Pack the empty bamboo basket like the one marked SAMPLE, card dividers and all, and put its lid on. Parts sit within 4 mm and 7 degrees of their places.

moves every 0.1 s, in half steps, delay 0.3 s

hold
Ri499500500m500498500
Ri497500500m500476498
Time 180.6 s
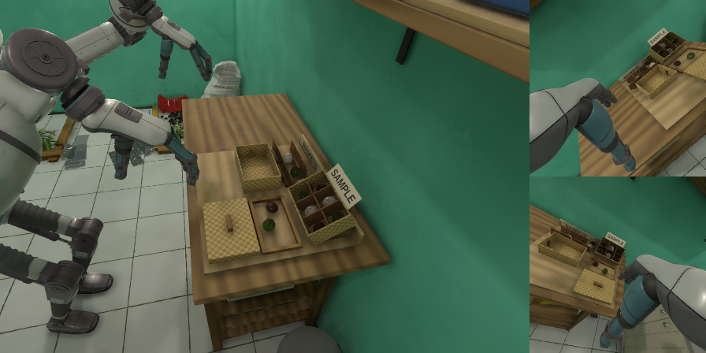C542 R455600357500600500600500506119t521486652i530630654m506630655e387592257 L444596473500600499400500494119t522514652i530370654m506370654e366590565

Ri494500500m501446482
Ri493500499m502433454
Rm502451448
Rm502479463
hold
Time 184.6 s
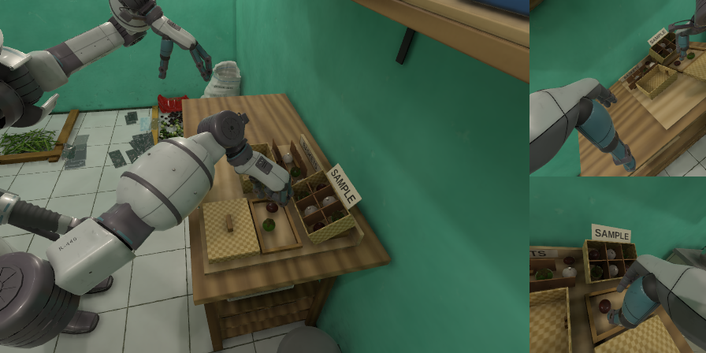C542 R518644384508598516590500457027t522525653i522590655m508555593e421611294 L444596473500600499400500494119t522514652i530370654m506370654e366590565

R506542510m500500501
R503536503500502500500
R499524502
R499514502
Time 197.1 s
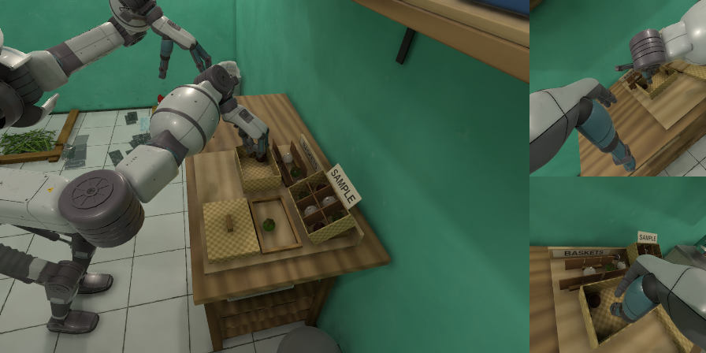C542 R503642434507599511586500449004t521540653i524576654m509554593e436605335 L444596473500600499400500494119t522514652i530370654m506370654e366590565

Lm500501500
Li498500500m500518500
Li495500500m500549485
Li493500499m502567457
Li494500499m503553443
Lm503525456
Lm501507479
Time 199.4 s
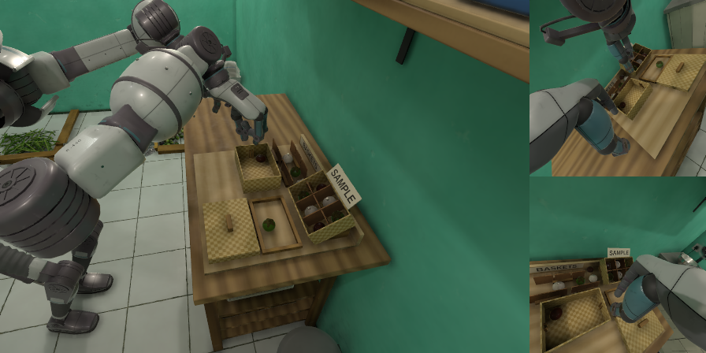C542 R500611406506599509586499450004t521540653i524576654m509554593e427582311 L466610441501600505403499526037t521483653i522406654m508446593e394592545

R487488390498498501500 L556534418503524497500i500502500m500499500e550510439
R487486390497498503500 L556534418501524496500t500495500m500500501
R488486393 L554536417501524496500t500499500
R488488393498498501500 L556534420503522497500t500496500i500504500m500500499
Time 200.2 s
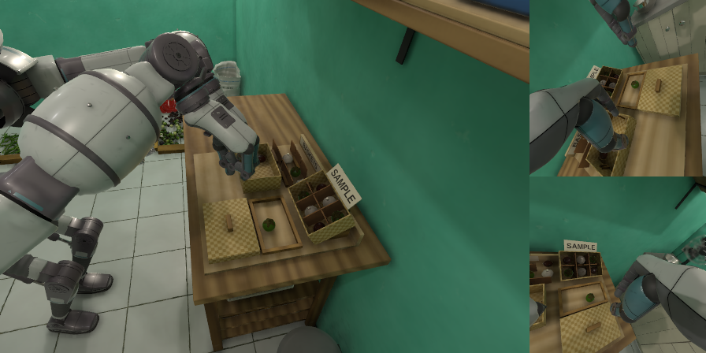C542 R495604360504600506588500452004t521540653i524576654m509554593e407584277 L490625405505599510418499557027t521476653i522411655m509446592e417599516

R488490393498498501500 L556534420502522494500
R489488391498498501500e442506448 L556534420501524496500e529516419
R489486391498498501500e443504453 L556532420501524496500e526512416
R486486392498498501500e443504457 L550530427502520494500
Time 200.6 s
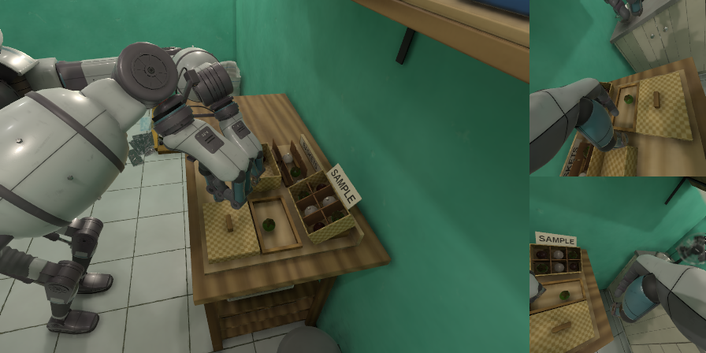C542 R492601337502600504588500453004t521540653i524576654m509554593e395587265 L502633388509599510429499570027t521475654i522410655m509446593e424603499

R486488392498498501500 L543528435502518494500
R488488393498498501500 L534520453501514496500
R488486393496498501500 L523512471501508498500
R488488403 L511506489
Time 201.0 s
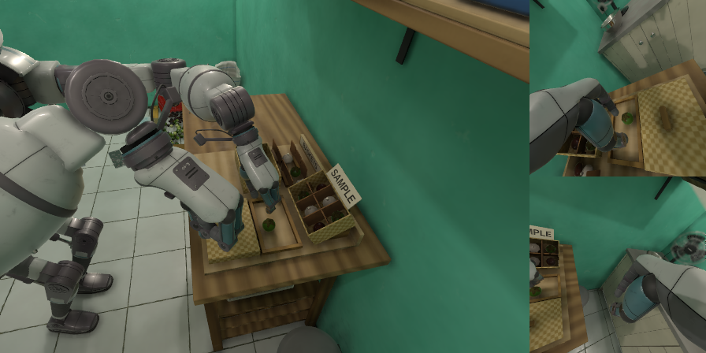C542 R490598313501600503589500454004t521540653i524576654m509554593e382588255 L513640372513599510441499581027t521475654i522409655m509446593e429606481

R490488416 L503500497499502498500
R492492438498500501500
R496496462
R499500481
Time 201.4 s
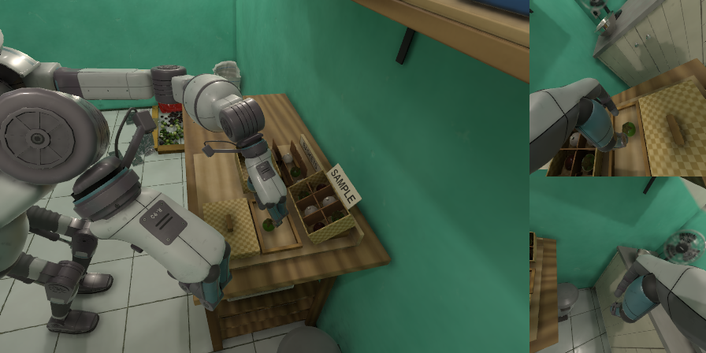C542 R487596291501600501589500455004t521540653i524576654m509554593e373591249 L516641367514599510444500583027t521475654i522409655m509446593e430607476

R500500494
hold
hold
hold
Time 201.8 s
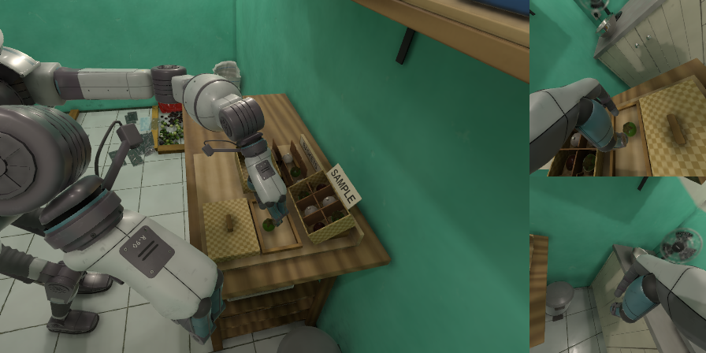C542 R487595286500600500589500455004t521540653i524576654m509554593e371591248 L516641368515598510444500583027t521475654i522409655m509446593e430607476

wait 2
L500510500
L501520502
L503536503
L503544503e499518504
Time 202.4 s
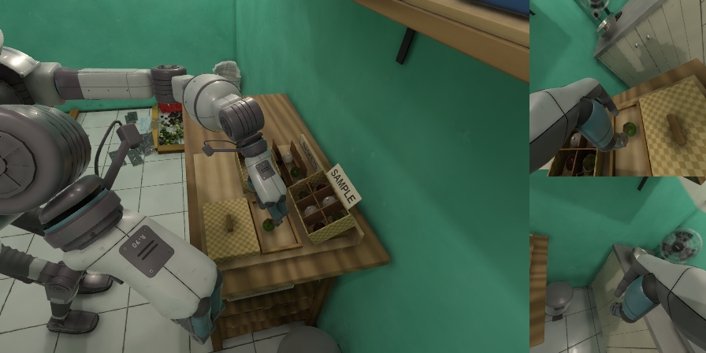C542 R487595286500600500589500455004t521540653i524576654m509554593e371591248 L516641368515598510444500583027t521475654i522409655m509446593e430607476

L501546502
L500534500
L498524499
L498512499
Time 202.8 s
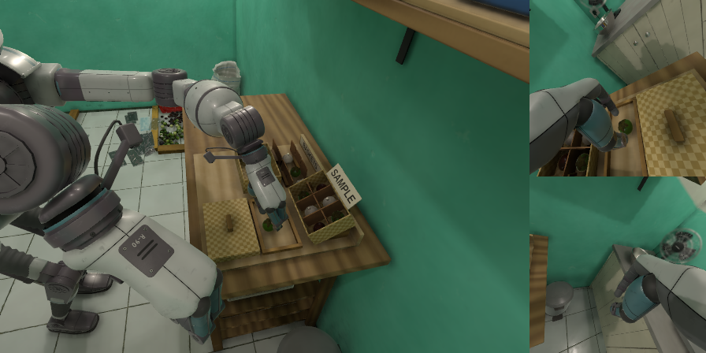C542 R487595286500600500589500455004t521540653i524576654m509554593e371591248 L516649368514598510444500583027t521475654i522409655m509446593e430611477

L500504500
hold
hold
hold
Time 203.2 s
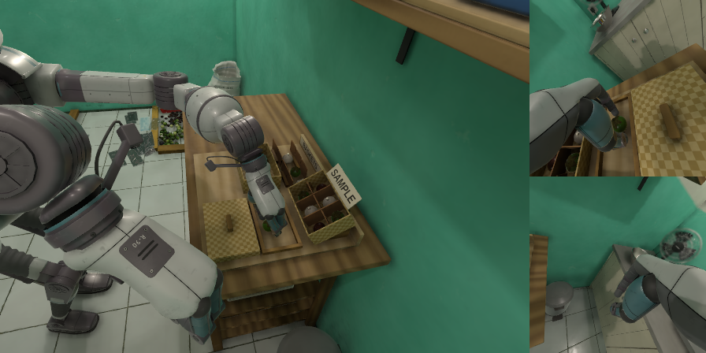C542 R487595286500600500589500455004t521540653i524576654m509554593e371591248 L516653368515598510444500583027t521475654i522409655m509446593e429613478

Lt500496500i500503500
Lt500492500i501506500
Lt500489500i501509500
Lt500489499i501511500
Lt500499500i499500500
Lt500497499i500503499m500500497
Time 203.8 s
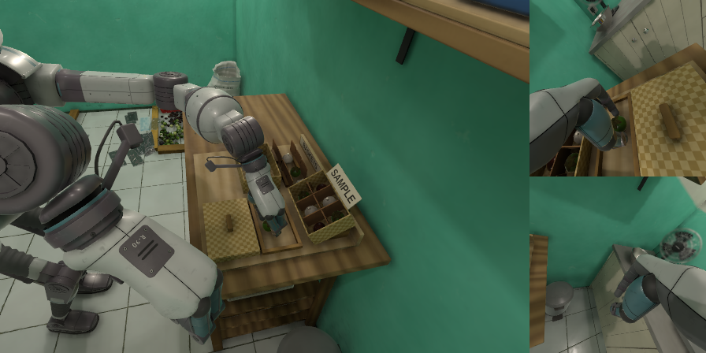C542 R487595286500600500589500455004t521540653i524576654m509554593e371591248 L516653368515598510444500583020t522470654i523413655m509446593e430613477

L500498500t501497499m500501496
L500490500500498500500t501493499i501507499
L498478506500494500500m500500496
L496466515500486500500m500500496
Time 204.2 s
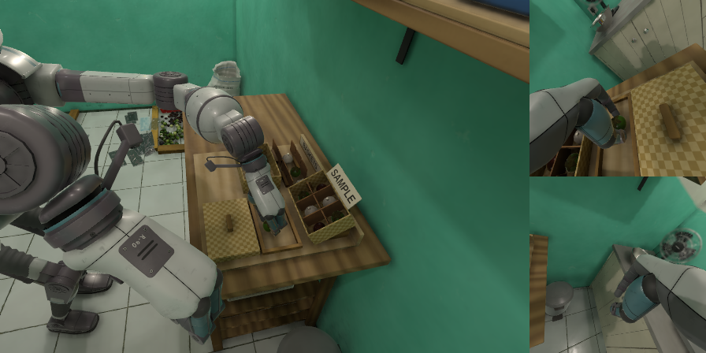C542 R487595286500600500589500455004t521540653i524576654m509554593e371591248 L516653368515598510444500583017t521468654i523415655m509446592e430613477

L495460534500472500500m500500496
L492458552500456500500e494460538
L489462563500446500500m500499497e493456542
L487466569500440500500e492462537
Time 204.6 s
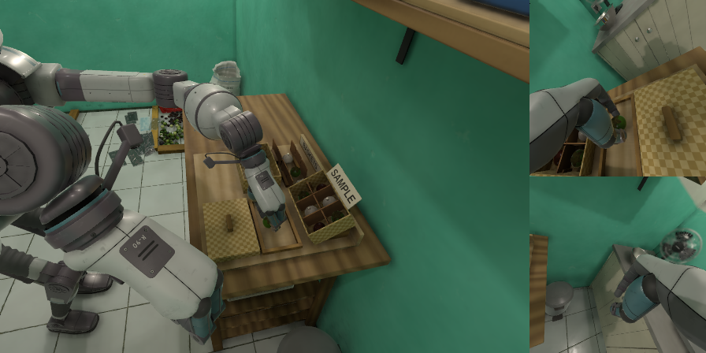C542 R487595286500600500589500455004t521540653i524576654m509554593e371591248 L516648370514598511438500579015t521467654i523416655m509446586e429610480

L486472571502438501500e491468531
L488474572502438501500e491468525
L486478571502438501500e493470519
L488478573502436501500
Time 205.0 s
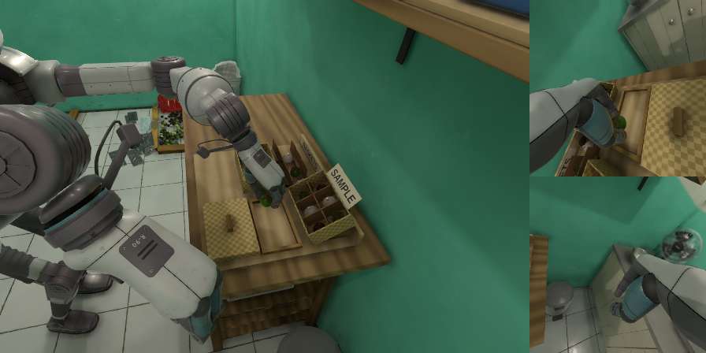C542 R487595286500600500589500455004t521540653i524576654m509554593e371591248 L513640385508599515412500547016t521467654i523416655m509445583e427601489

L486482573502436501500
L488480573502436501500
L488482573502436501500e498480501
L488486573504438501500e498480499
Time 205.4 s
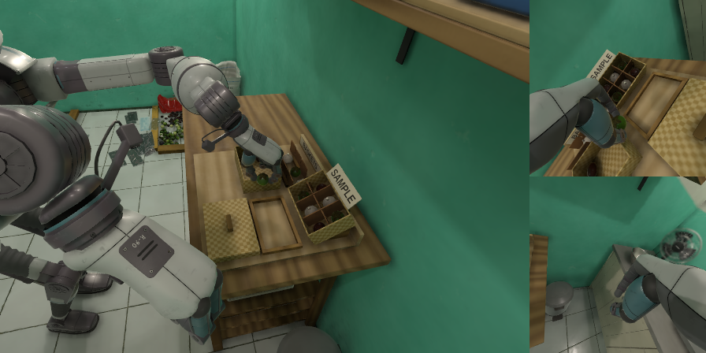C542 R487595286500600500589500455004t521540653i524576654m509554593e371591248 L510636400501599516400500502016t521467654i523416655m509445583e426597493

L486492573503438503500e495472503
L486500571501440502500e494448500
Re498500499 L489502561502448501500e489440501
L492506545501462502500e492452500
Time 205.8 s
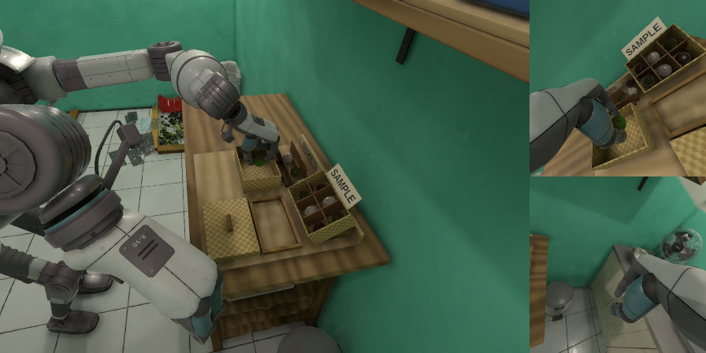C542 R487595286500600500589500455004t521540653i524576654m509554593e371591248 L507632416493599515410500457016t521467654i523416655m509445583e425593495

Re500502500 L494512528501476502500e495468496
L499516512501488502500e497482495
L499514502e497484497
L500508500e496486499
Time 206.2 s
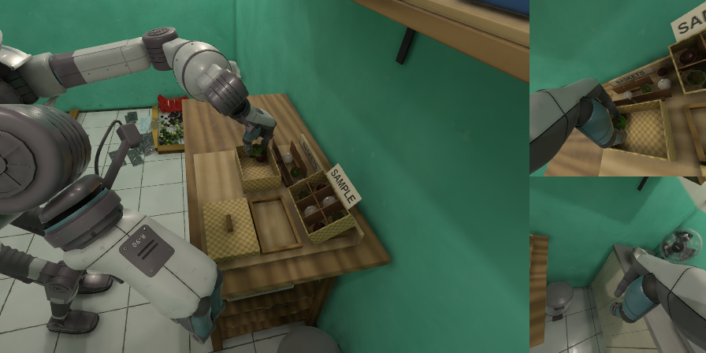C542 R487595286500600500589500455004t521540653i524576654m509554593e371591248 L504633428488599511430500429016t521467654i523416655m509445583e423583496

Re498498499 L500504500e497484497
Le498494499
hold
hold
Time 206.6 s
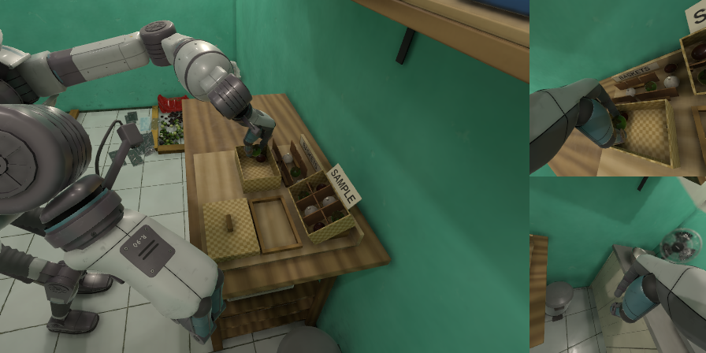C542 R487596286500600500589500455004t521540653i524576654m509554593e371591248 L504636429487598511432499427016t521467654i523416655m509445583e423580495

hold
hold
hold
hold
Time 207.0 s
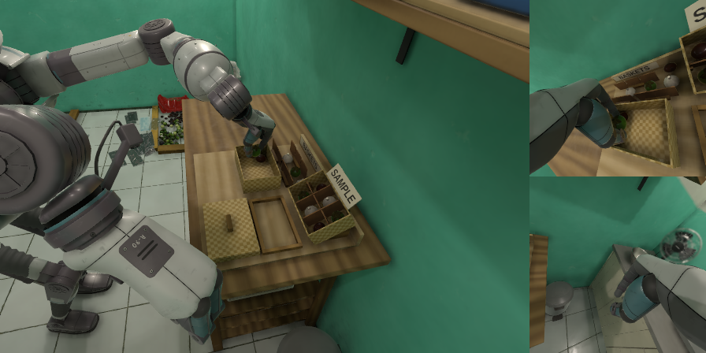C542 R487595286500600500589500455004t521540653i524576654m509554593e371590248 L504636429487598512432499427016t521467654i523416655m509445583e422579495

L500508500e501498498
L500520500501498498500e499492498
L499534502501496498500e500490494
L499544502500496500500e504506495
L500548500e504518501
L500548500e503520503
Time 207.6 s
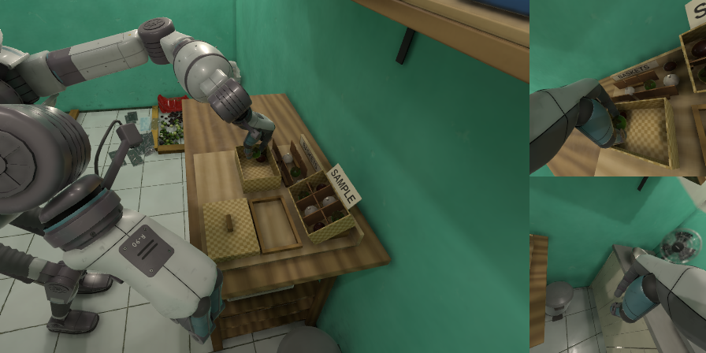C542 R487595286500600500589500455004t521540653i524576654m509554593e371591248 L504640429487599512433500426016t521467654i523416655m509445583e422578494

L499540502
L498530499
L501514498
L500508500
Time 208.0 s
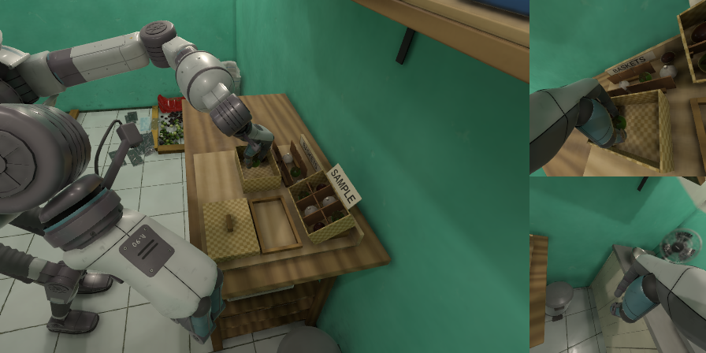C542 R487595286500600500589500455004t521540653i524576654m509554593e371590248 L504650429487598512433500425016t521467654i523416655m509445583e423582494

hold
hold
L500500500
hold
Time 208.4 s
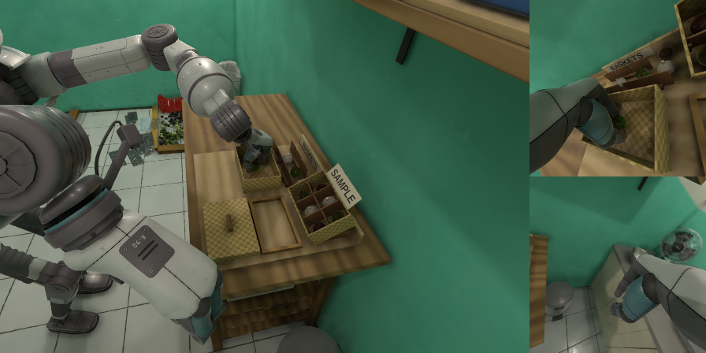C542 R487595286500600500589500455004t521540653i524576654m509554593e371590248 L504652429487599511434500425016t521467654i523416655m509445583e424583494

Lt501496499i501504499
Lt500499500i500501500
Lt500501500i500499500
hold
Lt500501500i500499500
Lt500501500i500499500
Lt500503500i499497500
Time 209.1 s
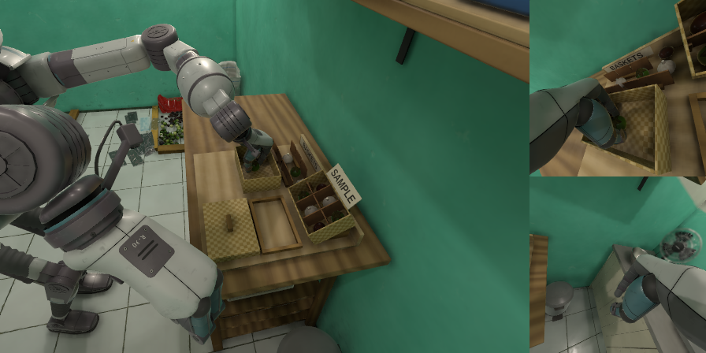C542 R487595286500600500589500455004t521540653i524576654m509554593e371590248 L504652429487599511434500425018t521468654i523414655m509445583e424583494

Lt500505500i499496500m500500503
Li499498500m500501506
Lt500502499m500500507
Lm500500506
Lm500500503
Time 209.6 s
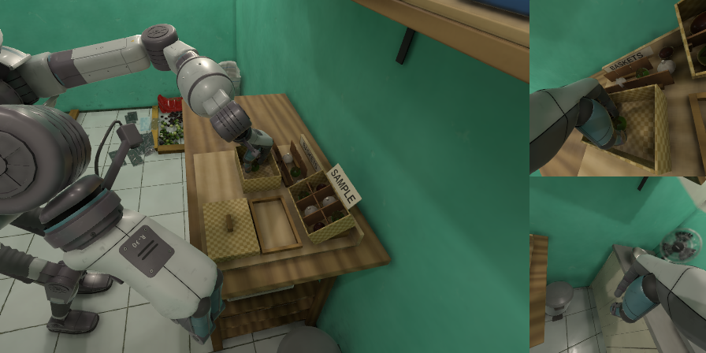C542 R487595286500600500589500455004t521540653i524576654m509554593e371590248 L504652429487599511434500425024t521472654i522411655m509445585e424583494

L501500498500502500500m500500502
L503500490503508497500m500500502
L507500481505514495500
L510500478506516493500
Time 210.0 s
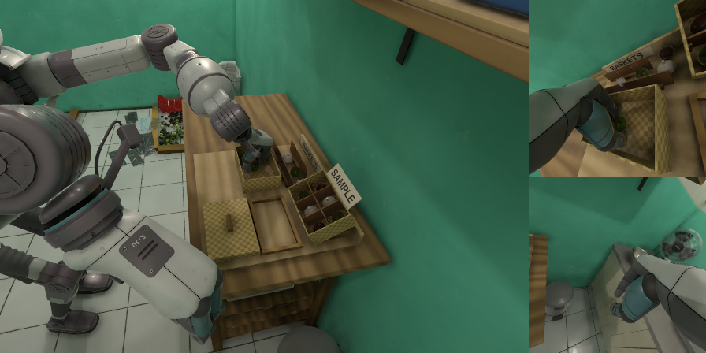C542 R487595286500600500589500455004t521540653i524576654m509554593e371590248 L504652429487599511433500425024t521473653i522411655m509446591e424583494

L508500479506516493500
L506500487504510495500
hold
hold
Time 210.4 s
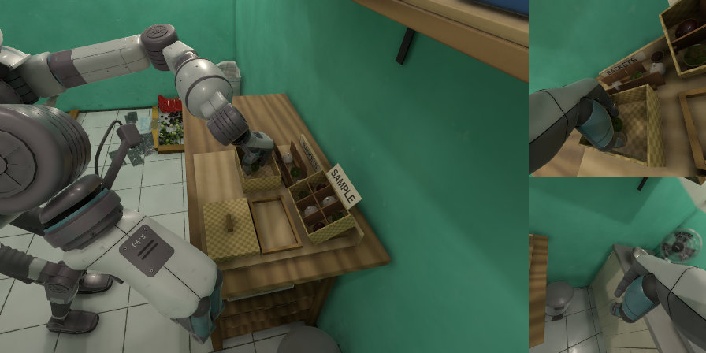C542 R487595286500600500589500455004t521540653i524576654m509554593e371590248 L506652425492598516427505432024t521473653i522411655m509446593e424583492

hold
L501502496500504500500t501499500i501504499
L502502494501506498500t500495500i501508499
L502500492501506496500t500492500i501510500
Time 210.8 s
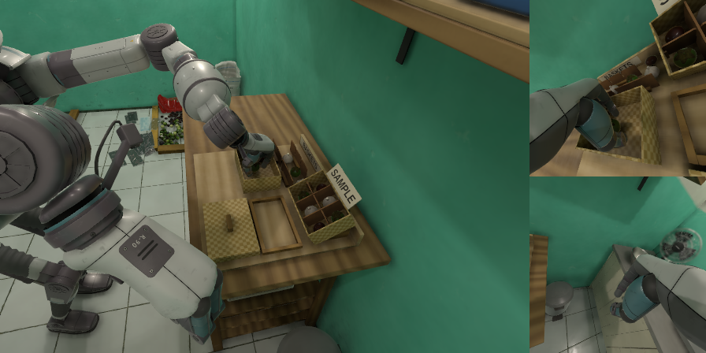C542 R487595286500600500589500455004t521540653i524576654m509554593e371590248 L507652424494598517425507435024t521473653i522411655m509446593e424583492

L502500494501506496500t500490500i501511500
L501500496t500490500i501510500
Lt500490500i501505500
Lt500501500i500501500
